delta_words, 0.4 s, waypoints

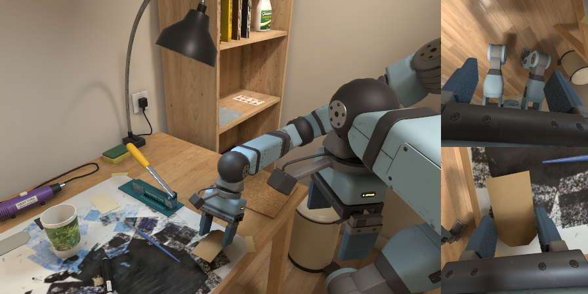R -5 533 556, -23 91 -35, -84 0 55, 56. L 170 300 338, 0 100 0, -14 0 99, 94. Camera 586, 0 46 89, 100 -1 0

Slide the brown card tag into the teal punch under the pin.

R left 12 away 22 cw 24 close 3 L right 0
